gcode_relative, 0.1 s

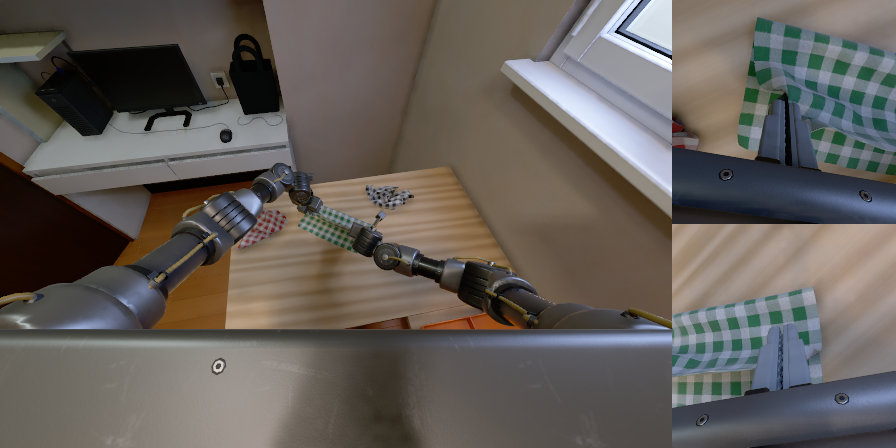R 565 -112 59, 65 -9 -76, -33 -93 -17, 2. L 652 99 60, 21 -10 -97, -44 -90 0, 2. Base. Head 0 58. Camera 119 0 815, 53 0 -85, 0 -100 0

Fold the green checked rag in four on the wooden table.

T1 G91 G1 X-5.0 Y2.7 Z-4.9 A0.0 B0.2 C-0.2 S3.9
T2 G91 G1 X-4.1 Y2.0 Z-4.2 A0.5 B1.1 C0.0 S4.0
